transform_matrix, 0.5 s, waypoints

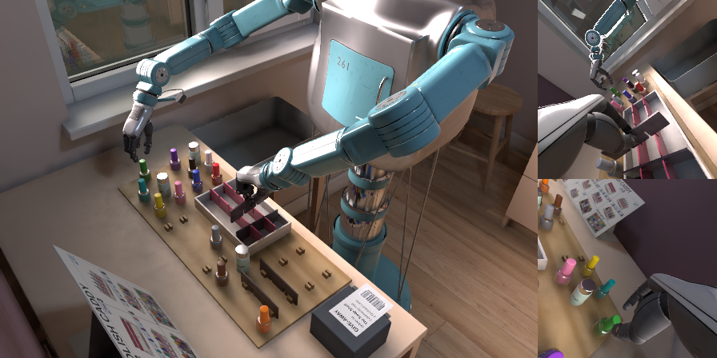R 537 -369 105, 5 1 -100, 92 39 5, 17, tips 15 24 125, 15 69 126, 7 43 74. L 416 -36 104, 2 -13 -99, -25 96 -13, 0, tips 14 -41 124, 16 -54 126, 7 -45 64. Base. Camera 947 677 922, -49 -59 -64, -78 63 1
right matrix: -0.386 0.921 0.047 0.537 0.922 0.386 0.014 -0.369 -0.005 0.049 -0.999 0.105; gripper: 0.017; thumb: 0.015 0.024 0.125; index: 0.015 0.069 0.126; middle: 0.007 0.043 0.074
left matrix: -0.967 -0.254 0.022 0.416 -0.255 0.958 -0.131 -0.036 0.012 -0.132 -0.991 0.104; gripper: 0.000; thumb: 0.014 -0.041 0.124; index: 0.016 -0.054 0.126; middle: 0.007 -0.045 0.064
base: 0.000 0.000 0.000

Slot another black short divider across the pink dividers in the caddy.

right matrix: -0.386 0.921 0.048 0.537 0.922 0.386 0.015 -0.369 -0.005 0.050 -0.999 0.105; gripper: 0.015; index: 0.015 0.068 0.126
left matrix: -0.992 -0.129 0.004 0.415 -0.128 0.982 -0.140 -0.053 0.014 -0.140 -0.990 0.096; thumb: 0.015 -0.049 0.122; index: 0.017 -0.046 0.123
